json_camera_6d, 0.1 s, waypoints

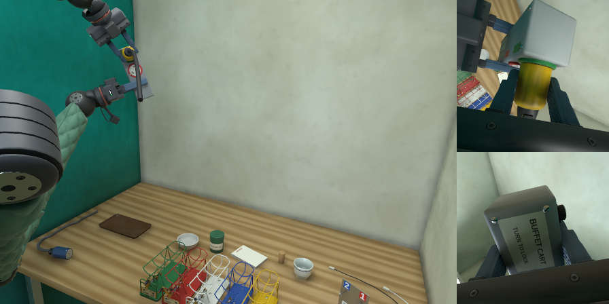R -285 -232 1074, 90 -39 21, -28 -13 95, 56. L -309 -305 999, 38 58 72, 75 -65 13, 37. Camera 747, 4 -95 -31
{"right": {"position": [-0.285, -0.232, 1.074], "rotation": [0.338, 0.913, 0.227, -0.284, -0.131, 0.950], "gripper": 0.056}, "left": {"position": [-0.309, -0.305, 0.999], "rotation": [-0.544, -0.491, 0.680, 0.749, -0.650, 0.129], "gripper": 0.037}}

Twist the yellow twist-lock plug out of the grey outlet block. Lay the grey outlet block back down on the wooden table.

{"right": {"position": [-0.289, -0.230, 1.080], "rotation": [0.311, 0.938, 0.152, -0.274, -0.065, 0.960], "gripper": 0.046}, "left": {"position": [-0.306, -0.303, 0.996], "rotation": [-0.544, -0.486, 0.684, 0.747, -0.652, 0.131], "gripper": 0.001}}
